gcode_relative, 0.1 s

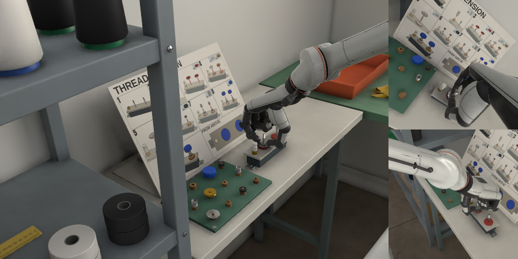R 541 -18 40, 0 -1 -100, 100 3 0, 10, tips 24 43 155, 25 86 157, 9 63 96, -14 59 85, -30 58 77. Base. Camera -41 831 656, 62 -62 -48, -72 -69 -5

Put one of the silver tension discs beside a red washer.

G91 G1 X-0.2 Y0.0 Z1.0 A0.0 B0.0 C0.0 S14.2
M100 (thumb) -0.1 -1.4 0.1
M100 (index) -0.4 2.5 0.0
M100 (middle) 0.0 0.0 1.0
